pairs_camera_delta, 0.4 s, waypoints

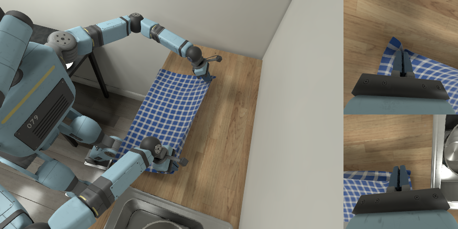R 7 215 853, 47 58 67, -23 81 -54, 3. L 195 -199 1144, 49 57 66, -22 81 -53, 2. Camera 944, 2 -54 -84

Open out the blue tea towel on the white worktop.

R: position x=+72 y=+35 z=+7 rotation rx=+0.8 ry=-3.7 rz=-0.9 grip=+2 | L: position x=+74 y=+41 z=+15 rotation rx=-0.3 ry=+1.5 rz=-4.1 grip=+3
